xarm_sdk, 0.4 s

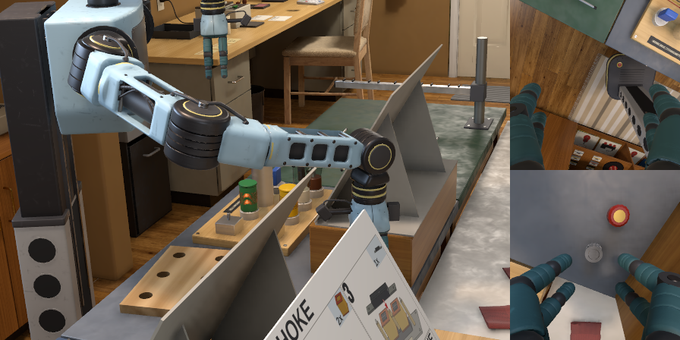R 540 -363 66, -2 1 -100, -2 100 1, 48, tips 18 -32 131, 19 32 131, -19 32 131, -19 -32 131. L 272 334 285, 0 0 -100, 0 -100 0, 112, tips 19 66 131, 19 -66 131, -19 -66 131, -19 66 131. Base. Camera 343 -1697 754, 0 94 -34, 100 -2 -5
right.set_servo_cartesian([540.3, -362.7, 66.1, 179.6, -0.9, -178.8])
right.set_gripper_position(366)
right.move_thumb(18.5, -32.2, 131.3)
right.move_index(18.6, 32.2, 131.0)
right.move_middle(-18.6, 31.7, 130.8)
right.move_ring(-18.6, -31.8, 131.3)
left.set_servo_cartesian([272.3, 333.5, 284.8, -179.9, 0.1, 0.0])
left.set_gripper_position(850)
left.move_thumb(18.6, 66.1, 131.0)
left.move_index(18.6, -66.1, 131.0)
left.move_middle(-18.6, -66.1, 131.0)
left.move_ring(-18.6, 66.1, 131.0)
base.move(0.0, 0.0, 0.0)

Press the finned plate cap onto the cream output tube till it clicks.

right.set_servo_cartesian([555.1, -364.3, 49.3, 180.1, -0.2, -179.4])
right.set_gripper_position(371)
right.move_thumb(18.6, -32.7, 130.8)
right.move_index(18.6, 32.9, 131.0)
right.move_middle(-18.6, 32.7, 131.1)
right.move_ring(-18.6, -31.7, 131.4)
left.set_servo_cartesian([271.6, 333.4, 284.9, -180.0, 0.1, 0.0])
